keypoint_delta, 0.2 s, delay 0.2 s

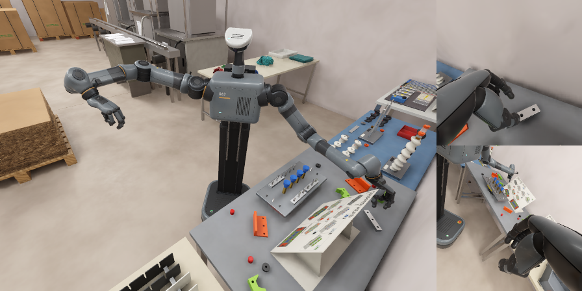R -447 486 778, 1 100 -1, 94 -1 -33, 33, tips 17 22 124, 26 71 125, 6 71 124, -13 40 67. L 777 787 590, -7 94 -35, -100 -8 0, 17, tips 17 -23 124, 26 -70 125, 6 -44 75, -13 -40 67. Base. Camera 898, 1 61 79, 100 -2 0

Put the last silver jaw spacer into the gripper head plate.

R500500500504500499496500502t500500500i500500500m500500500r500500500 L504554507500500499500500499t500500500i500500500m500500500r500500500 B500500500
